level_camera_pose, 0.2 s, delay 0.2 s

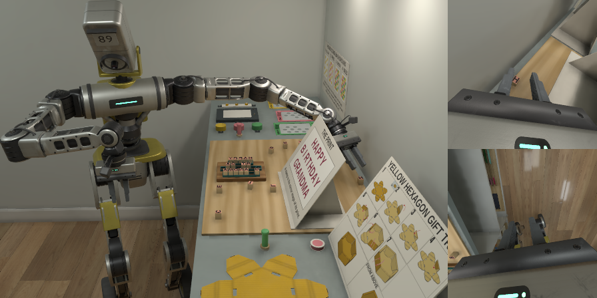R -332 684 1120, 0 100 0, -99 0 -17, 28. L 446 707 1338, 38 57 -72, -88 0 -47, 34. Base. Camera 790, -1 43 90, 100 3 0
R417671530500600500401500483028 L612677585538557428412500453034 B500500500

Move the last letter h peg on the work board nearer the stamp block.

L615683583545558432417500445034
